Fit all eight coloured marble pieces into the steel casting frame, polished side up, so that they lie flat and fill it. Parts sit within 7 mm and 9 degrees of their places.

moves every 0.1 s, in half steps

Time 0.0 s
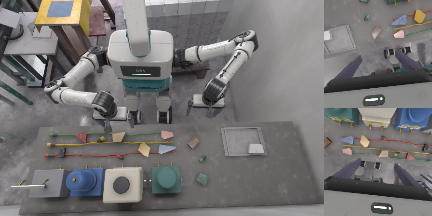C567 R451715320500600500400500502128e390681347 L554721337500600500400500502128e598658398

hold
R500494500 L500494500
R500480500e500482500 L500480500e500482500
R500464500e500464500 L500464500e500464500
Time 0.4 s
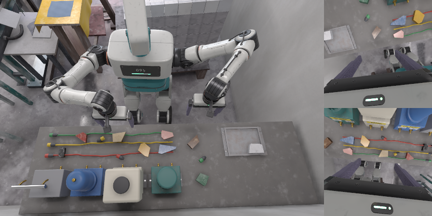C567 R451713320500600500400500502128e390679347 L554719337500600500400500502128e597657398

R500456500e500456500 L500456500e500456500
R500456500e500456500 L500456500e500456500
R500462500e498460500 L500462500e500458500
R500476500e498472500 L500476500e502470500
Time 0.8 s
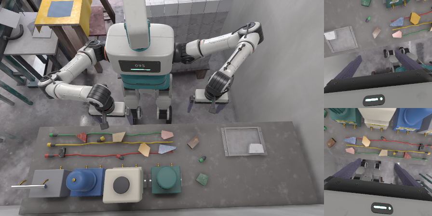C567 R451703320500600500400500502128e390669347 L554708337500600500400500502128e597647398

hold
hold
hold
hold
hold
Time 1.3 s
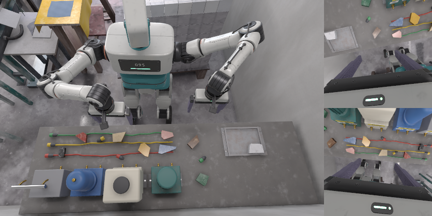C567 R451702320500600500400500503128e390668347 L554708337500600500400500502128e598646398

hold
L504500501
L511500502500496500500
L519502503498494498500e505504515
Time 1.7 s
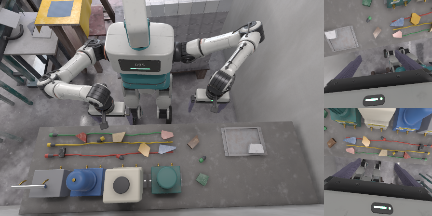C567 R451702320500600500400500503128e390668347 L556708337500600500400500501128e598646398

L527502505498492498500e508504521
L536502507498490498500e511508526
L542504508498488498500e514512530
L545508512498488500500e515516534
